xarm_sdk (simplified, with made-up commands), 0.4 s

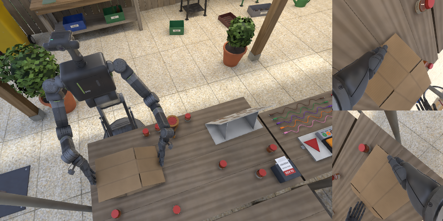R 578 -104 176, 27 83 -49, 32 -55 -77, 30, tips 56 104 74, 27 143 97, 4 154 102, -17 145 97, -40 123 85. L 598 213 107, 15 -96 -25, -39 -29 87, 30, tips 55 -104 74, 27 -144 97, 4 -154 102, -18 -146 96, -39 -121 88. Base. Camera 982 234 1281, -51 15 -84, 36 93 -5
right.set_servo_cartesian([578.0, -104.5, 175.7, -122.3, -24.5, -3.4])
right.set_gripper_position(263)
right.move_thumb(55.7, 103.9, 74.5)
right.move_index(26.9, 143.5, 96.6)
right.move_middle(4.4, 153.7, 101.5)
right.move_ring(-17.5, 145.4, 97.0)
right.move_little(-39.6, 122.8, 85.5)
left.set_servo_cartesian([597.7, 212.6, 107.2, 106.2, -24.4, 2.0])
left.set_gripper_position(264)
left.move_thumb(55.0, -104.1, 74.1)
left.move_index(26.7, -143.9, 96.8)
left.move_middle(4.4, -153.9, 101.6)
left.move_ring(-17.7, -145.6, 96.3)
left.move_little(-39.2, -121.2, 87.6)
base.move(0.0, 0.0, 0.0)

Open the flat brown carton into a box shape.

right.set_servo_cartesian([578.0, -65.9, 237.9, -117.4, -24.2, -4.1])
right.set_gripper_position(216)
right.move_thumb(55.8, 103.3, 74.6)
right.move_middle(3.2, 143.3, 112.1)
right.move_ring(-19.3, 128.7, 111.3)
right.move_little(-39.6, 122.9, 85.3)
left.set_servo_cartesian([594.2, 182.5, 112.7, 94.0, -22.4, 5.8])
left.set_gripper_position(121)
left.move_index(26.6, -143.8, 96.8)
left.move_middle(2.2, -140.4, 113.1)
left.move_ring(-20.6, -130.7, 110.2)
left.move_little(-39.2, -120.2, 87.5)
base.move(0.0, 0.1, 0.0)
